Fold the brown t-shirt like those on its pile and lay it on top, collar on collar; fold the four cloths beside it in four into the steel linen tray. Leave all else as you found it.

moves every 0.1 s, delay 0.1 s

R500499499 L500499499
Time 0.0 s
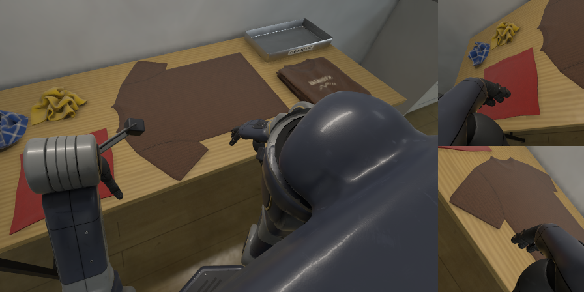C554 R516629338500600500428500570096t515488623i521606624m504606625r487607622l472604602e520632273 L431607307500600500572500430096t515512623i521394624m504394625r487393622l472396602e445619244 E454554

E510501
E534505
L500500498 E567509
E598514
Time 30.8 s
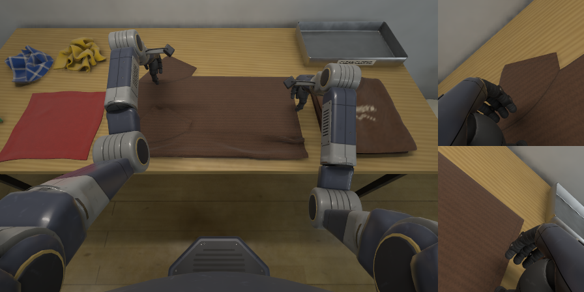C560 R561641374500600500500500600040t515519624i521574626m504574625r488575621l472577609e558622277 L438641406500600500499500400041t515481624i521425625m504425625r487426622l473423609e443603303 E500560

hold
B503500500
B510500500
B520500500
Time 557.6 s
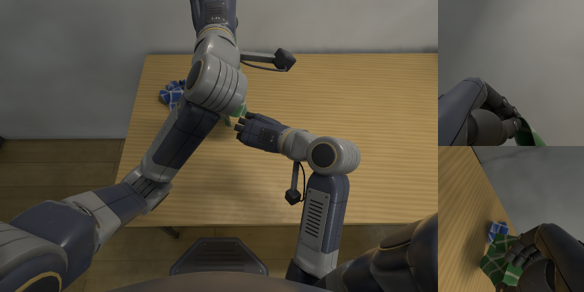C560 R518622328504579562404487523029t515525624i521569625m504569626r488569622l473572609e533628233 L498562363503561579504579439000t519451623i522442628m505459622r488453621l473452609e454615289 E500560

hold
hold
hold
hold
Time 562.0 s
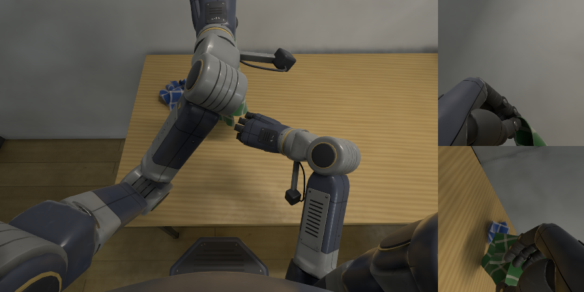C560 R518622328504579562404487523029t515525624i521569625m504569626r488569622l473572609e533628233 L498562363503561579504579439000t519451623i522442628m505459622r488453621l473452609e454615289 E500560

hold
hold
hold
hold
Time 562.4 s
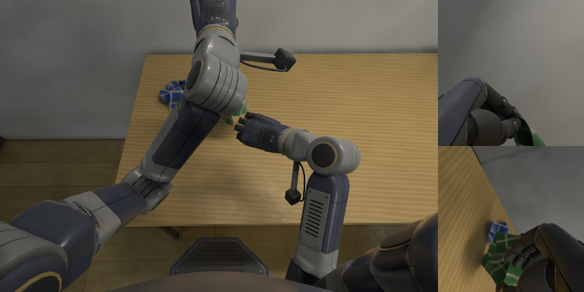C560 R518622328504579562404487523029t515525624i521569625m504569626r488569622l473572609e533628233 L498562363503561579504579439000t519451623i522442628m505459622r488453621l473452609e454615289 E500560

hold
hold
hold
hold
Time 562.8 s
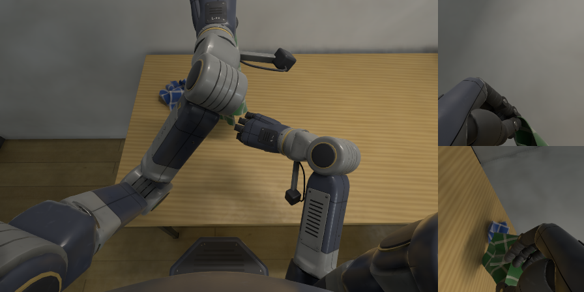C560 R518622328504579562404487523029t515525624i521569625m504569626r488569622l473572609e533628233 L498562363503561579504579439000t519451623i522442628m505459622r488453621l473452609e454615289 E500560

hold
hold
hold
hold
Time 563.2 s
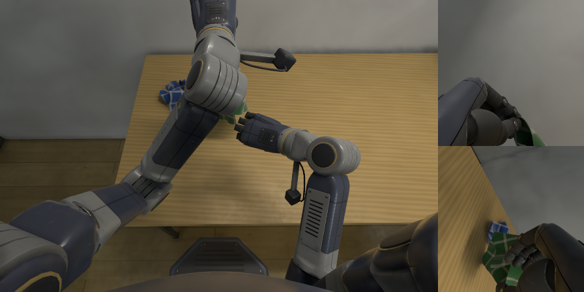C560 R518622328504579562404487523029t515525624i521569625m504569626r488569622l473572609e533628233 L498562363503561579504579439000t519451623i522442628m505459622r488453621l473452609e454615289 E500560

hold
hold
hold
hold
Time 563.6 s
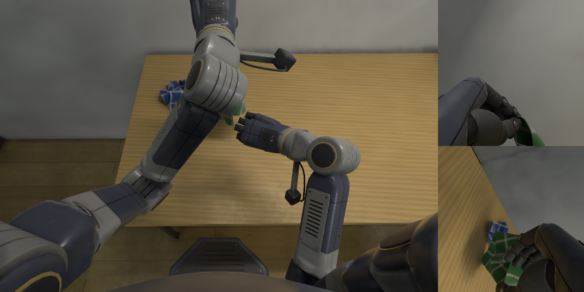C560 R518622328504579562404487523029t515525624i521569625m504569626r488569622l473572609e533628233 L498562363503561579504579439000t519451623i522442628m505459622r488453621l473452609e454615289 E500560

hold
hold
hold
hold
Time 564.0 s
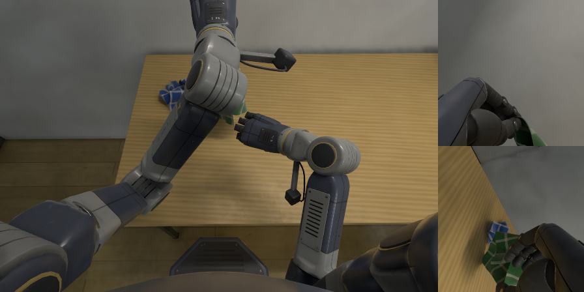C560 R518622328504579562404487523029t515525624i521569625m504569626r488569622l473572609e533628233 L498562363503561579504579439000t519451623i522442628m505459622r488453621l473452609e454615289 E500560

hold
hold
hold
hold
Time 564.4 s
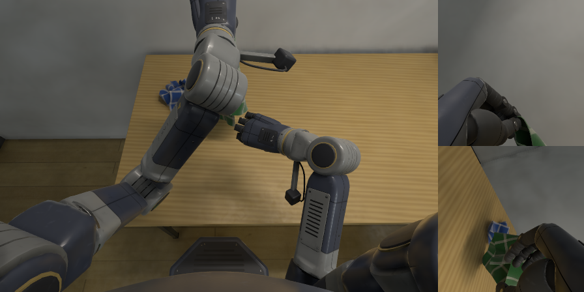C560 R518622328504579562404487523029t515525624i521569625m504569626r488569622l473572609e533628233 L498562363503561579504579439000t519451623i522442628m505459622r488453621l473452609e454615289 E500560

hold
hold
hold
hold
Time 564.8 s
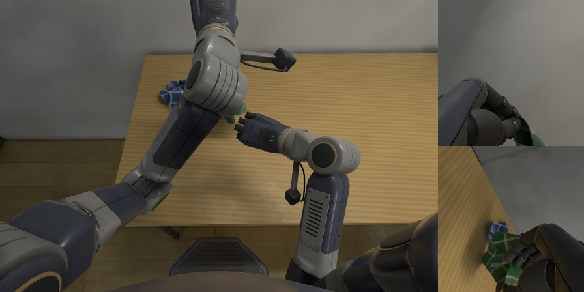C560 R518622328504579562404487523029t515525624i521569625m504569626r488569622l473572609e533628233 L498562363503561579504579439000t519451623i522442628m505459622r488453621l473452609e454615289 E500560

hold
hold
hold
hold
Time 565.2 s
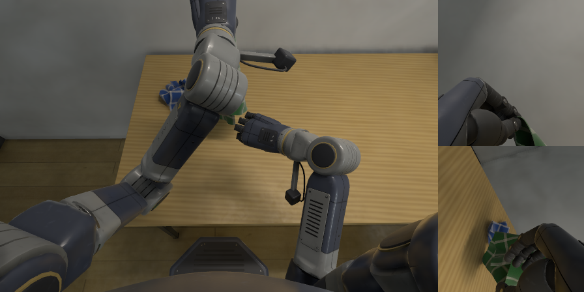C560 R518622328504579562404487523029t515525624i521569625m504569626r488569622l473572609e533628233 L498562363503561579504579439000t519451623i522442628m505459622r488453621l473452609e454615289 E500560

hold
hold
R498498500501501499500t500498500i500502500m500502500r500502500l500501500 L501499499500499500500
R496496500502501498500t500490500i500510500m500510500r500510500l500509500 L502499500500498500500
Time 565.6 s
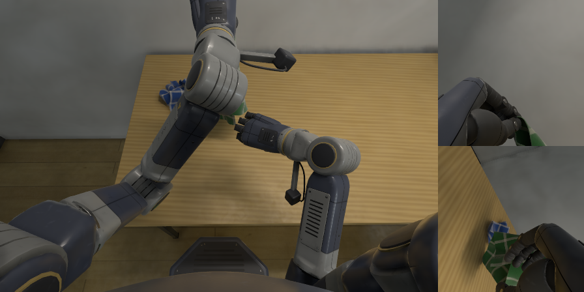C560 R518622328504579562404487523029t515525624i521569625m504569626r488569622l473572609e533628233 L498562363503561579504579439000t519451623i522442628m505459622r488453621l473452609e454615289 E500560

R494495501504502496500t500487500i500513500m500513500r500512500l500512500 L503498501500497500500
R492494502505503495500r500510500 L503498502500496500500
R490493502505503495500r500505500 L504498502500495500500
R489491502506503494500 L505499502500494500500
